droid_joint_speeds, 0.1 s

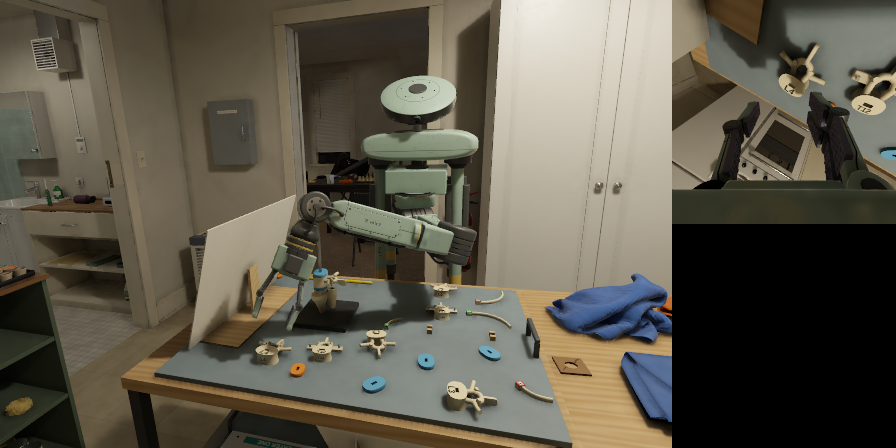R joints -25 94 71 89 100 84 94, 835 -241 974, 39 -28 -88, -29 87 -41, 62. Torso joints 617. Base. Camera 1514 111 1355, -93 -28 -24, -28 96 -4

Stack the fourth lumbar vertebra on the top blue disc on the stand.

[0.16, 0.02, 0.23, -0.02, 0.31, -0.06, 1.06, 0.48, 0.003, 0.000, 0.000, 0.00]
